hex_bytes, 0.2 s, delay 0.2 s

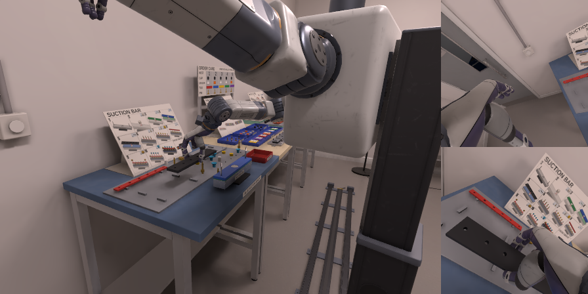R -102 302 881, -1 100 0, -87 0 49, 44, tips 15 17 124, 24 76 125, 6 76 125, -10 42 56, -22 42 51. L -185 -120 509, 0 100 0, 98 0 -20, 96, tips 15 12 123, 21 -106 124, 4 -106 125, -13 -107 122, -28 -104 102. Base. Camera 1257, 0 28 96, 100 -1 0

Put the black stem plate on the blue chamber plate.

66167878F800800800B13800800800800800800800800800800800800800800800800800800800800800000800800800800800800800800800800800800800800800800800800
